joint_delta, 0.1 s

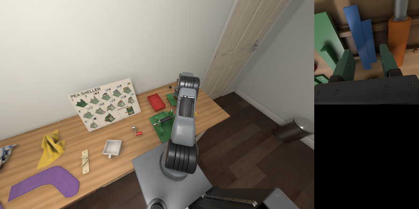R joints 39 62 64 0 53 149, 515 -370 55, 0 0 -100, -14 -99 0, 48. Torso joints 584. Base. Camera 7 131 756, 56 -29 -78, -46 -89 0

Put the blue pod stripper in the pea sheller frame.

R499507494500499501500 B500500500
